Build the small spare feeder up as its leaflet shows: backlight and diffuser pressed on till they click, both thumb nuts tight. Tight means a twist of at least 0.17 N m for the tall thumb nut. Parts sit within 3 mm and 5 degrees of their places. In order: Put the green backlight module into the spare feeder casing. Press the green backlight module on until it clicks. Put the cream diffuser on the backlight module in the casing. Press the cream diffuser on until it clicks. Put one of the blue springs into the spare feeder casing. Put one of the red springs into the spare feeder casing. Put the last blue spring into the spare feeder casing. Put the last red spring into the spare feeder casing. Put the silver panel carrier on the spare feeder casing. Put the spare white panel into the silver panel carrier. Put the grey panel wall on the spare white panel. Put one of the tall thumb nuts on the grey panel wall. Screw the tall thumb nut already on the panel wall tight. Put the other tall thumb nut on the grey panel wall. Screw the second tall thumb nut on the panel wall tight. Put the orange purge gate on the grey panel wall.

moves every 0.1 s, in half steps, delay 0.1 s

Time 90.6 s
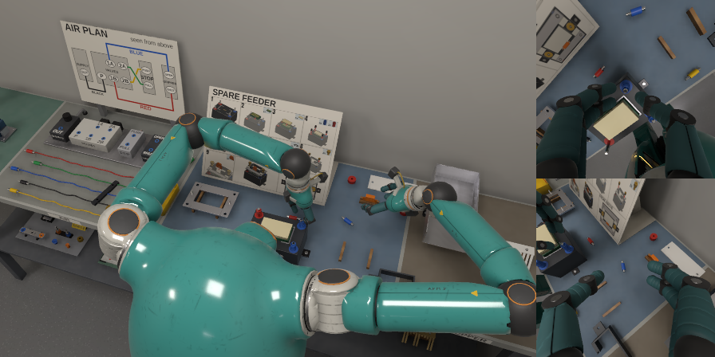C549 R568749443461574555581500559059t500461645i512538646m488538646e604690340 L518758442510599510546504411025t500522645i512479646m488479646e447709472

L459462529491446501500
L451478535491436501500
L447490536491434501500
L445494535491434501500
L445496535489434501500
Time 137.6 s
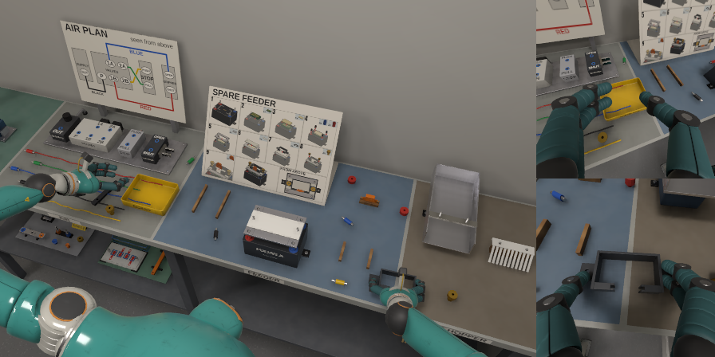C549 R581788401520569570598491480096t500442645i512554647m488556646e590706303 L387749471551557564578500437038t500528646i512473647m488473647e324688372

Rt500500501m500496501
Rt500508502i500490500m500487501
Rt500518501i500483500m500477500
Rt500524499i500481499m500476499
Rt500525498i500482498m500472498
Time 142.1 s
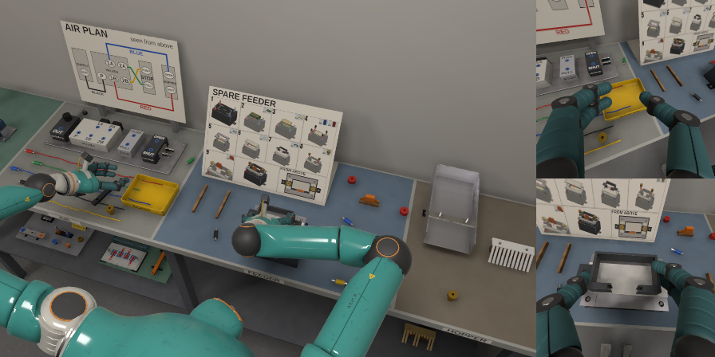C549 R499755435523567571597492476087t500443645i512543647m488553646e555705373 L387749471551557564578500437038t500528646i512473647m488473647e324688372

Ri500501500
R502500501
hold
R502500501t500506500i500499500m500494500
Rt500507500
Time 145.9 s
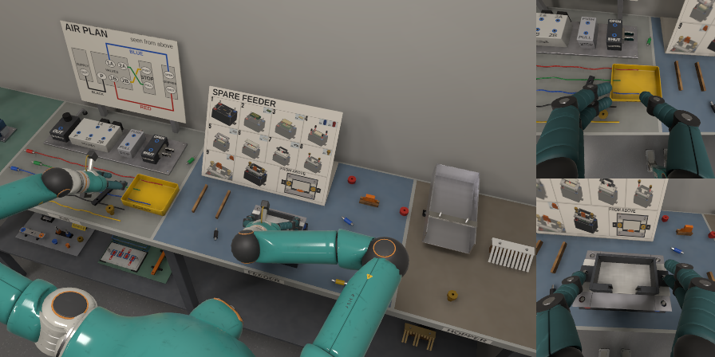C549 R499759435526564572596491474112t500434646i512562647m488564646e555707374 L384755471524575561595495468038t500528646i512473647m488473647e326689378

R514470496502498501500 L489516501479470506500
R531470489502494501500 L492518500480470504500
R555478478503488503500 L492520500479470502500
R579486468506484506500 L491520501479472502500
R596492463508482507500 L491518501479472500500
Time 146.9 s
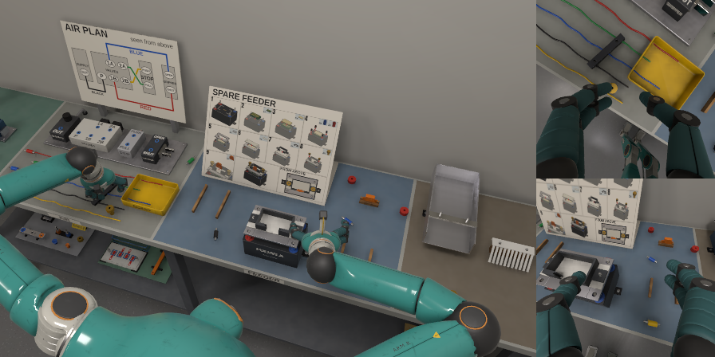C549 R531750422504559581600498496112t500434645i512564647m488564646e586699330 L377766471496595532597496524038t500528646i512473647m488473647e334696395

R531498489 L489520503481470494500
R511500497502498501500 L489520503479472493500
L487520502479472493500
L489520503482472492500
L489516501485474493500
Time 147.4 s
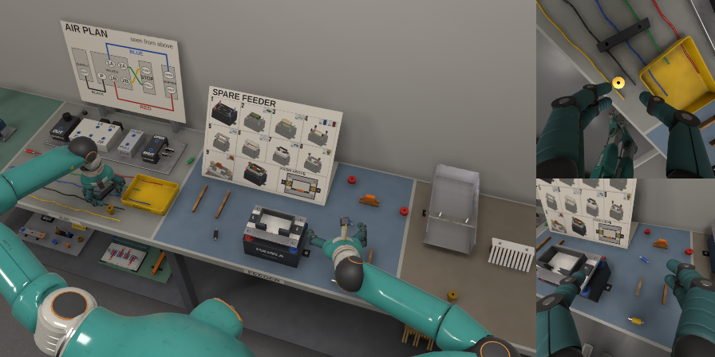C549 R538749419499557582600500502112t500434645i512564647m488564646e588698318 L374772471497599511585497552038t500528646i512473647m488473647e339700402

L491514501487478496500
L494512500489484496500
L496508501492490498500
L497504501496494499500
hold
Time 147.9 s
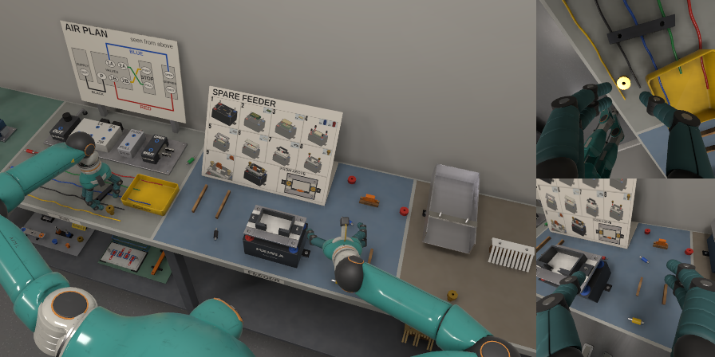C549 R538749419499557582600500502112t500434645i512564647m488564646e588698318 L372775471500600500576500565038t500528646i512473647m488473647e341703405

L500500500
hold
L500502500
L497514501
L496530501
L496540501e505508506
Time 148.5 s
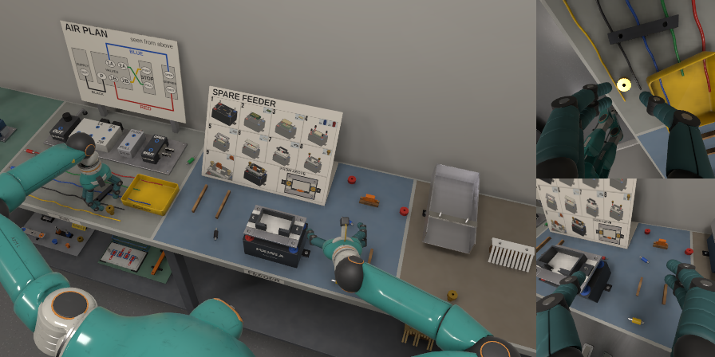C549 R538749419499557582600500502112t500434645i512564647m488564646e588698318 L372777471500600500575500566038t500528646i512473647m488473647e341703405

L497540503
L499532502
L501526498
L500514500
hold
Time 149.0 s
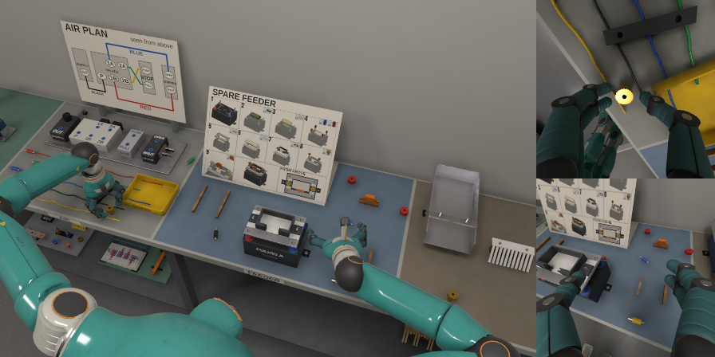C549 R538749419499557582600500502112t500434645i512564647m488564646e588698318 L371786471500600500575500566038t500528646i512473647m488473647e342706406

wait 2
Lt500494500i500505500m500505500
hold
Lt500494500i500506500m500506500
Lt500494500i500506500m500506500
Lt500495500i500505500m500506500
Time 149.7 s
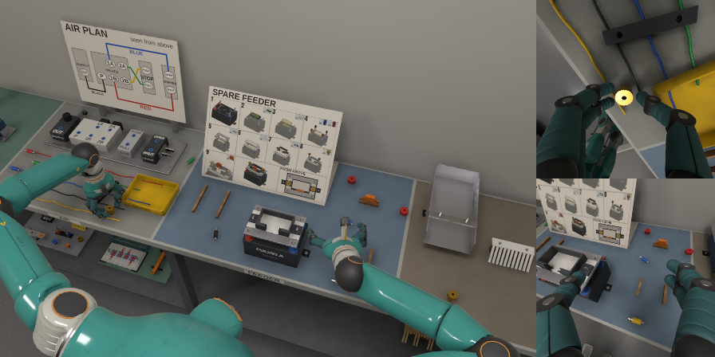C549 R538749419499557582600500502112t500434645i512564647m488564646e588698318 L371786471500600500575500566027t500522646i512478647m488478647e342706406

Lt500494500i500506500m500506500
Lt500494500i500506500m500506500
Lt500499500i500501500m500501500
Lt500493497i500505498m500505498
Lt500487494i500510496m500510496
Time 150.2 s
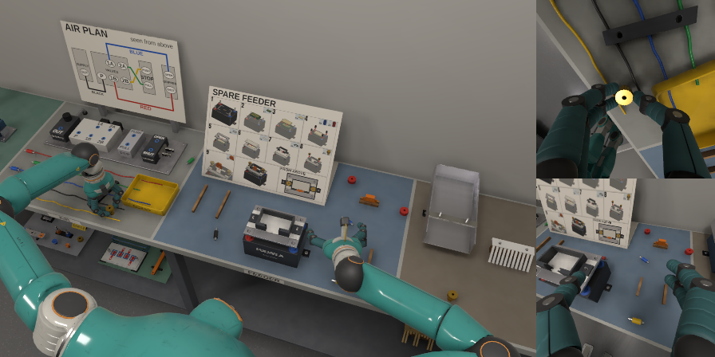C549 R538749419499557582600500502112t500434645i512564647m488564646e588698318 L371786471500600500575500566018t500518646i512483647m488483647e342706406

Lt500482491i500514494m500514494
Lt500483492
Li500514495m500514495
hold
L500498500
L500494500
L500488500
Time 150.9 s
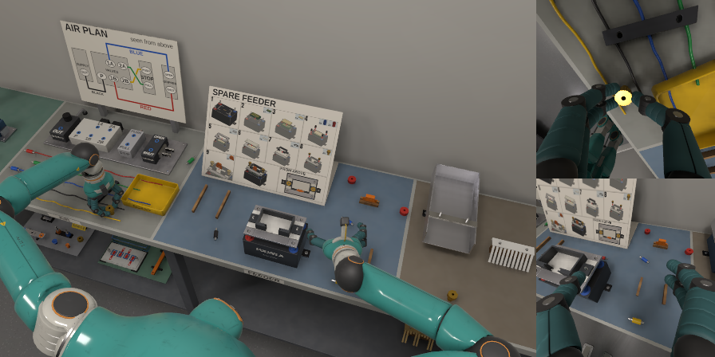C549 R538749419499557582600500502112t500434645i512564647m488564646e588698318 L371786471500600500575500566015t500516645i512484647m488484647e342706406

L500482500
L500474500
L500468500
L500472500
hold
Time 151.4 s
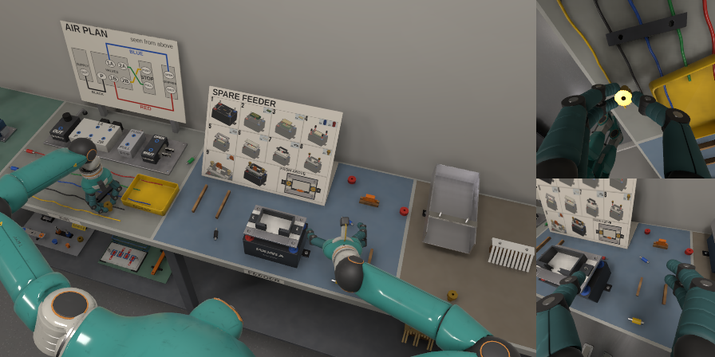C549 R538749419499557582600500502112t500434645i512564647m488564646e588698318 L371781471500600500575500566015t500516645i512484647m488484647e341704405

hold
hold
L519496493500490500500
L542490488500478500500
L564484484499468502500
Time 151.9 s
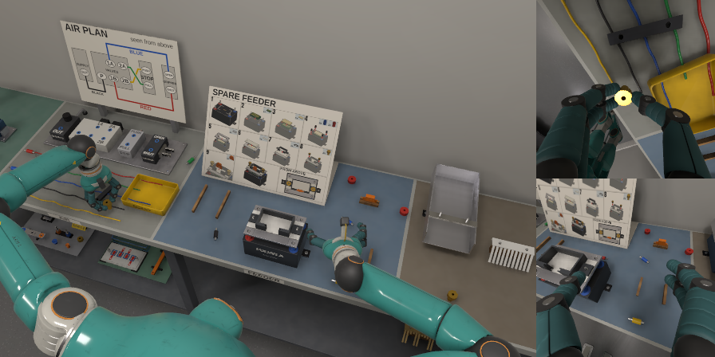C549 R538749419499557582600500502112t500434645i512564647m488564646e588698318 L373779471500600500574500568015t500516645i512484647m488484647e341703405

L577480482499462502500
R500500500 L586478481500456500500
L589478478500452500500
L591478476500450500500t500484493m500515494e532490525
L594478475500450500500
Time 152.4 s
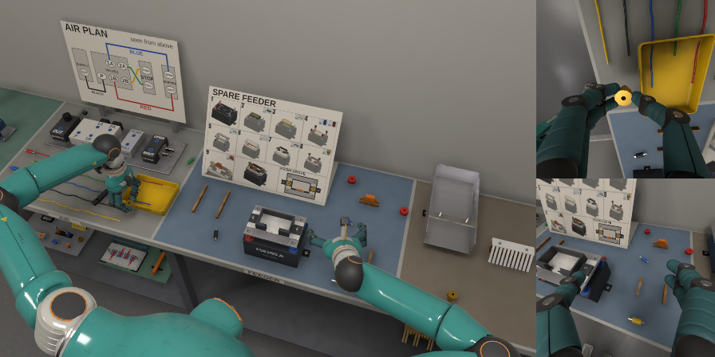C549 R538749419499557582600500501112t500434645i512564647m488564646e588698318 L393774466500600500545500590015t500516645i512484647m488484647e346702409

L593478477500450500500
L593478477500450500500
L593478477500450500500
L593478477500450500500
L593478477500450500500
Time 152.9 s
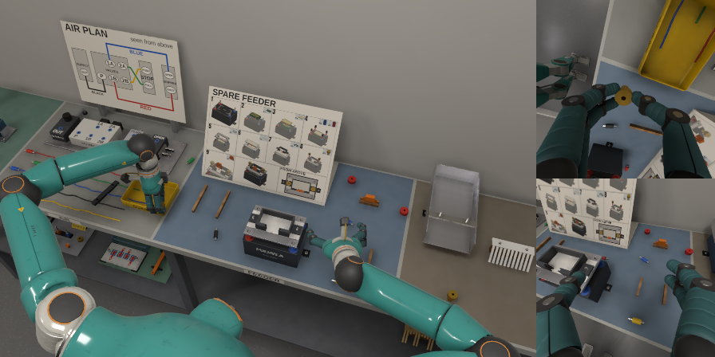C549 R538749419499557582600500501112t500434645i512564647m488564646e588698318 L419768459500600500500500600015t500516645i512484647m488484647e358701417

L595478477500450500500
L593478477500450500500e570488524
L593476477500450500500e573484521
L594476475500450500500
L594480475500450500500
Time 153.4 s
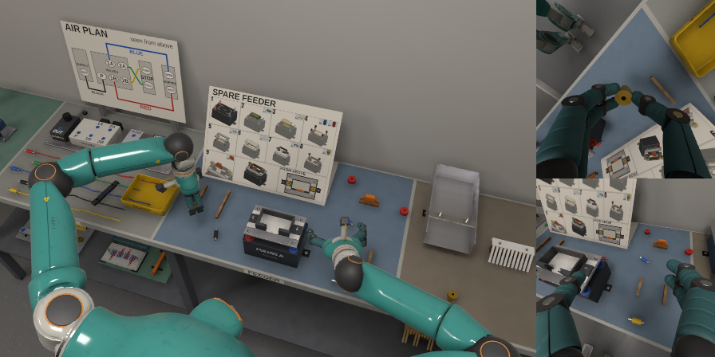C549 R538749419499557582600500501112t500434645i512564647m488564646e588697318 L444761453500600500455500589015t500516645i512484647m488484647e375698424

L593478477500452500500
L591478476500452500500
L591478476500452500500
L589480478500454500500
L575484482500460500500
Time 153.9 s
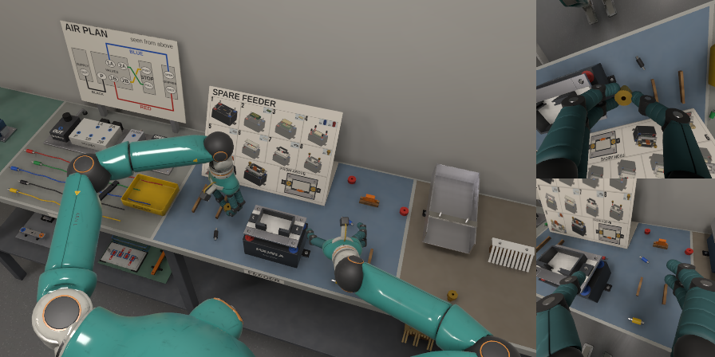C549 R538749419499557582600500501112t500434645i512564647m488564646e588698318 L472755446500600500418500557015t500516645i512484647m488484647e402695427

L561488486501466498500
L541496490501478498500
L523504493500488500500
L509504497500494500500
hold
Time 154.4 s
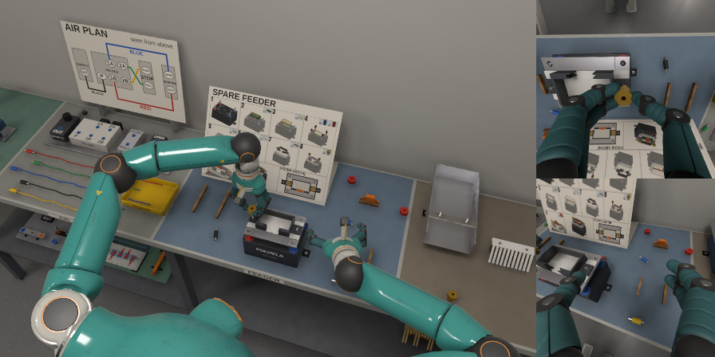C549 R538749419499557582600500502112t500434645i512564647m488564646e588698318 L484754443500600499407500537015t500516645i512484647m488484647e411695426

L500500500
hold
hold
L499504502502500501500
L501508503
L501508503500498500500
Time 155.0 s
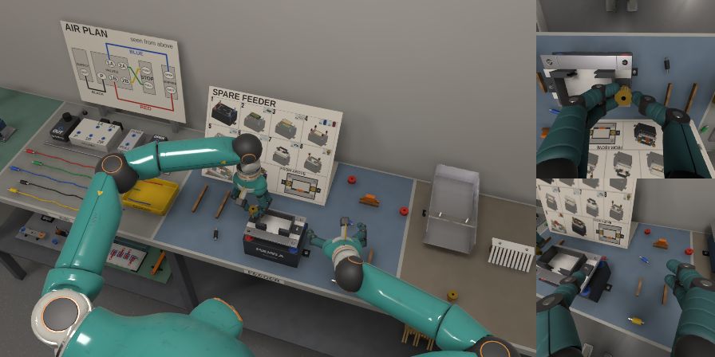C549 R538749419499557582600500502112t500434645i512564647m488564646e588698318 L484755443500600500407500536015t500516645i512484647m488484647e412695426

L500508500
L498510499
L500510500
L500506500
L500504500
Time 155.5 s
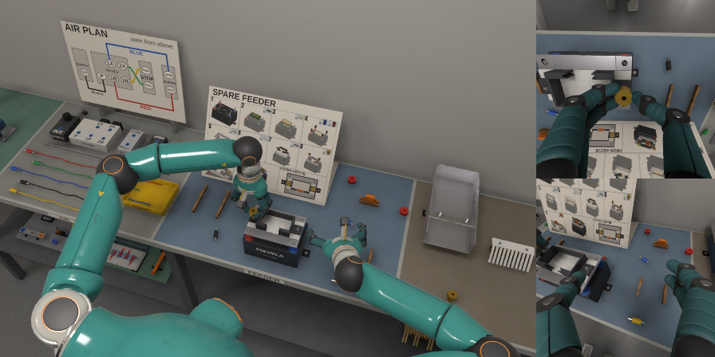C549 R538749419499557582600500502112t500434645i512564647m488564646e588698318 L484756443500600500407500536015t500516645i512485646m488484646e411696426

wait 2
L499504502500520500500
L501504503500544500500
L501504503500572500500
L501504503500596500500
L501504503500606500500
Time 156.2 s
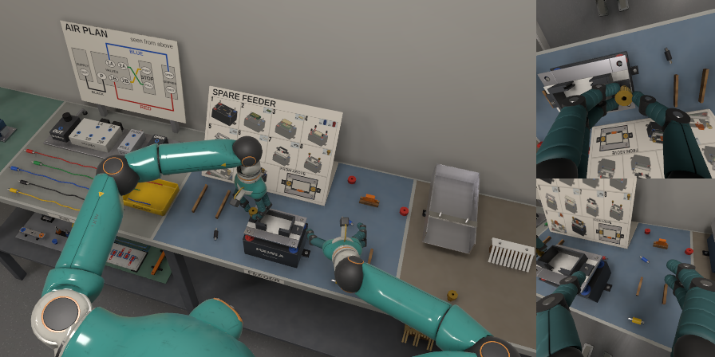C549 R538749419499557582600500502112t500434645i512564647m488564646e588698318 L484757444500600500428500569015t500516645i512484646m488484646e411698426

L503504503500608500500
L504504501500610500500
L504504501500610500500
L504504501500610500500
L504504501500610500500
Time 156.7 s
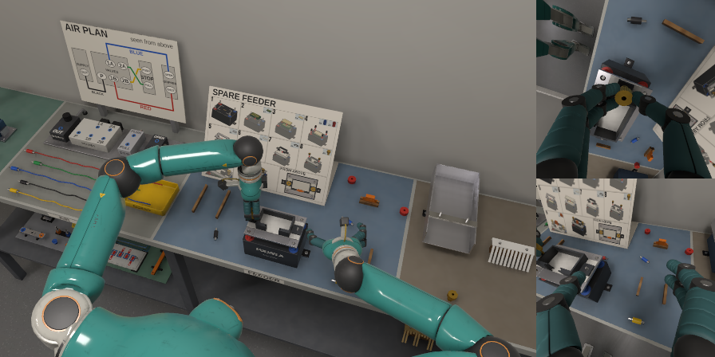C549 R538749419499557582600500502112t500434645i512564647m488564646e588698318 L485757444500600500509500600015t500516645i512484646m488484646e412699426

L503504499498610499500
L503504499498610499500
L503504499501610498500
L503504499501610498500
L503504499498610499500
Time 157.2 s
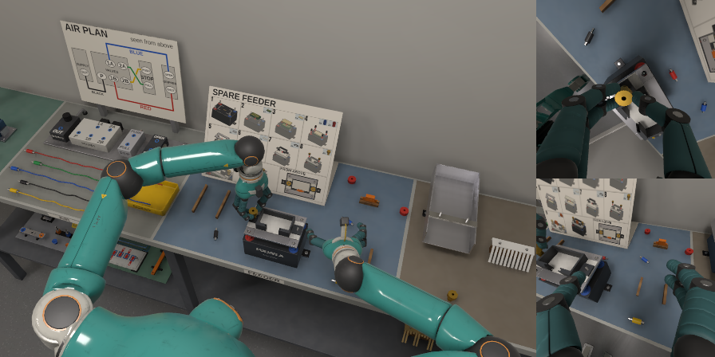C549 R538749419499557582600500502112t500434645i512564647m488564646e588698318 L485757444500600500593500536015t500516645i512484646m488484646e412702426

L503504499498610499500
L501504498501610498500
L501504498501610498500
L501504498498610499500
L501504498498610499500
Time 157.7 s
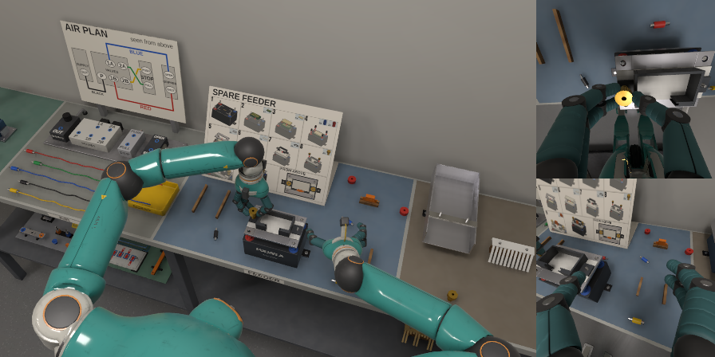C549 R538749419499557582600500502112t500434645i512564647m488564646e588698318 L485757443500600500581500441015t500516645i512485646m488484646e413703427

L499504497498610499500
L499504497498610499500
L499504497498612499500
L498504499499612497500
L498504499499610497500
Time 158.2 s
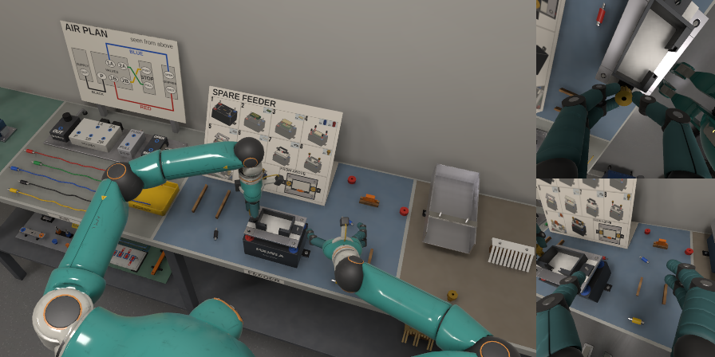C549 R538749419499557582600500502112t500434645i512564647m488564646e588698318 L485757443500600500492500400015t500516645i512485646m488484646e412704427

L498504499500610500500
L498504499500610500500
L497504501498606499500
L497504501498584499500
L500504500499560502500
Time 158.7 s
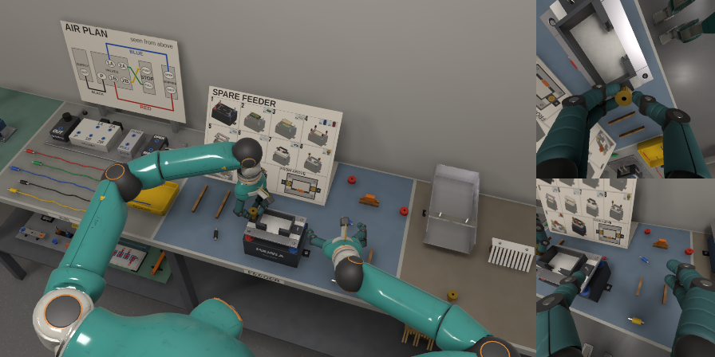C549 R538749419499557582600500502112t500434645i512564647m488564646e588698318 L484757443500600500418501443015t500516645i512485646m488484646e411705427

L500504500499532502500
hold
hold
L500504500500498500500t500488496i500510496m500511496
L500504500500490500500t500496499i500504499m500504499
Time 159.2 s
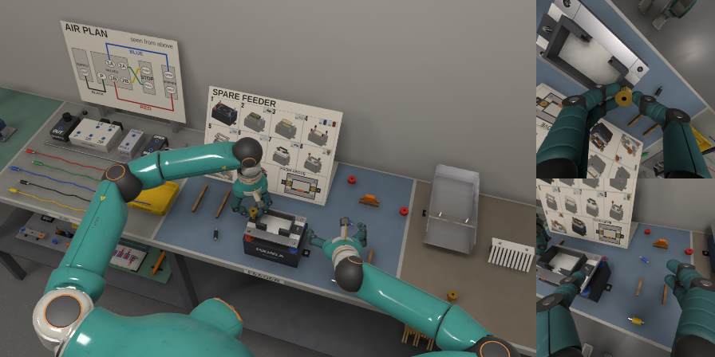C549 R538749419499557582600500502112t500434645i512564647m488564646e588698318 L484757443500600500405500468015t500516645i512485646m488484646e411705427

L500504500500474500500t500501500i500499500m500499500
L500504500499454502500t500502499i500498500m500498500
L501504498499428502500t500503499i500496500m500497500
L501500498500406500500t500504500i500495500m500496500
L500500500500396500500t500504500i500494501m500496500
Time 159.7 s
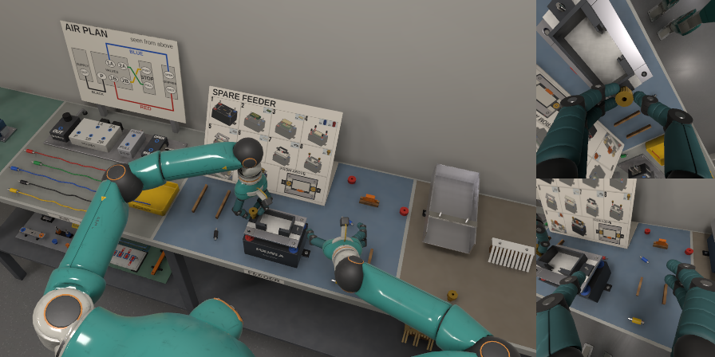C549 R538749419499557582600500502112t500434645i512564647m488564646e588698318 L484757443500600500422500438020t500519645i512484646m488481647e412705427

L502500501500394500500i500495501e503488499
L503500499500394500500m500499500
L502500501501394503500
L502500501501394503500i500499500
L502500501500394500500
